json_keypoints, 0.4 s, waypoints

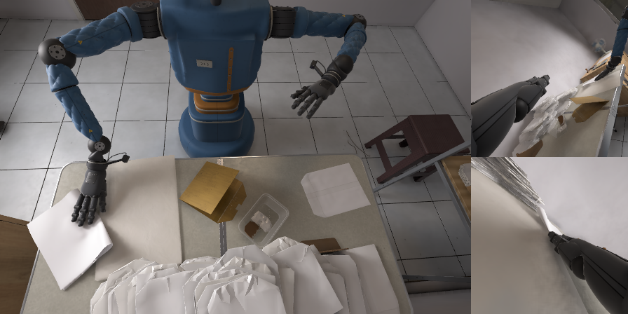R 701 -446 705, 35 -8 -93, 91 -22 36, 29, tips 60 103 74, 33 142 97, 6 153 102, -22 145 97. L 487 280 951, 48 -43 -77, -56 52 -64, 28, tips 57 -103 74, 33 -142 96, 6 -153 101, -22 -144 97. Camera 952 -17 1587, -43 9 -90, 7 100 6
{"right": {"points": [658.9, -436.0, 816.5, 679.4, -440.3, 695.8, 723.5, -450.8, 713.5], "thumb": [59.7, 102.5, 74.3], "index": [33.3, 142.2, 97.1], "middle": [5.6, 153.0, 101.7], "ring": [-21.9, 144.5, 96.9]}, "left": {"points": [430.0, 331.7, 1042.8, 473.7, 292.4, 935.5, 500.8, 267.5, 966.4], "thumb": [57.4, -103.0, 73.9], "index": [33.3, -142.3, 96.1], "middle": [5.6, -152.9, 101.3], "ring": [-21.9, -144.3, 96.6]}}

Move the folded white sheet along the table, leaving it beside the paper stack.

{"right": {"points": [680.7, -406.9, 815.3, 699.5, -415.0, 694.8, 739.0, -433.8, 711.3], "thumb": [58.0, 102.9, 74.1], "index": [33.3, 143.3, 97.1], "middle": [5.6, 150.5, 104.5], "ring": [-21.9, 144.2, 96.6]}, "left": {"points": [430.3, 331.7, 1042.6, 473.8, 292.6, 935.1, 501.2, 267.3, 966.3], "thumb": [58.2, -103.2, 73.9], "index": [33.2, -143.2, 95.5], "middle": [5.6, -152.5, 101.3], "ring": [-21.4, -143.8, 96.9]}}
